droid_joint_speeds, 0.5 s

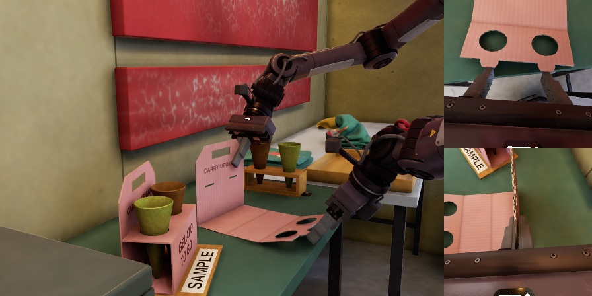R joints 49 38 -64 77 -46 2 -137, 585 -73 118, 27 65 -71, 92 -39 0, 1. L joints 14 46 -76 113 11 -50 -129, 373 66 26, 54 -23 -81, -39 -92 0, 72. Torso joints 781. Base. Camera 354 839 334, 27 -94 -19, -96 -27 -1

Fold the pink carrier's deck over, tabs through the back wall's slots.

[-0.01, 0.00, 0.00, 0.01, 0.01, -0.01, 0.00, 1.00, 0.10, -0.11, -0.10, -0.13, 0.41, 0.26, -0.24, 0.34, 0.000, 0.000, 0.000, 0.000]
